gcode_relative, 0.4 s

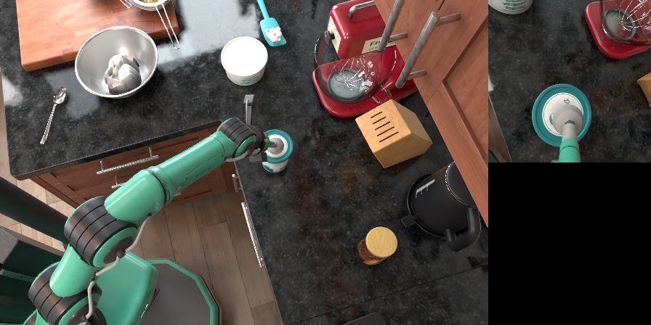R 233 623 131, 13 44 -89, 84 42 33, 40. Camera 430 207 1184, -22 30 -93, 87 49 -5

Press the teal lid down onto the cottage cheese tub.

G91 G1 X20.2 Y-75.3 Z51.1 A13.3 B-3.6 C-4.5 S40.0
